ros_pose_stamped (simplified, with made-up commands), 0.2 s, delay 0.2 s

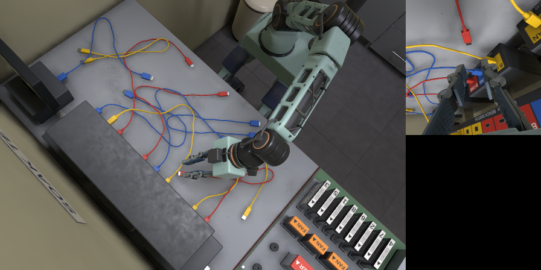R 667 138 917, 41 -41 -81, 72 70 1, 26. Base. Camera 851 229 1786, -31 -15 -94, -69 71 12
pose: {position: {x: 0.6667, y: 0.1380, z: 0.9170}, orientation: {x: 0.372, y: 0.876, z: -0.116, w: 0.282}}
gripper: {position: 0.0259}
base: {forward: 0.0000, left: 0.0000, turn_left: 0.000}

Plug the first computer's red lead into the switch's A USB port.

pose: {position: {x: 0.6667, y: 0.1395, z: 0.9061}, orientation: {x: 0.420, y: 0.856, z: -0.132, w: 0.270}}
base: {forward: 0.0001, left: 0.0000, turn_left: 0.000}
